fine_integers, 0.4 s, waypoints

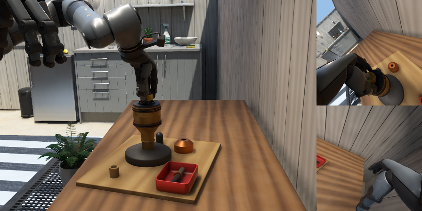R 506 10 351, 0 0 -100, 100 0 0, 96, tips 17 -13 122, 29 106 123, 6 107 125, -18 107 121. L 464 439 195, 0 0 -100, 22 -98 0, 38, tips 17 -19 123, 26 -74 125, 6 -74 124, -15 -75 121. Base. Camera 915 -341 398, -46 85 -25, 89 46 -2
50647,978,35114,22215,22213,-6,9600,1684,-1273,12193,2906,10597,12349,560,10701,12461,-1797,10680,12108,46434,43907,19461,31197,3451,56,3824,1655,-1901,12314,2598,-7380,12465,560,-7370,12410,-1507,-7486,12139,0,0,0

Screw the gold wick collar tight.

50553,1025,35161,22202,22204,18,9600,1682,-1267,12194,2905,10594,12350,560,10697,12462,-1797,10676,12109,46337,43931,19492,31193,3393,2,3605,1659,-2141,12314,2579,-7134,12464,560,-7173,12408,-1471,-7187,12137,3,0,-1
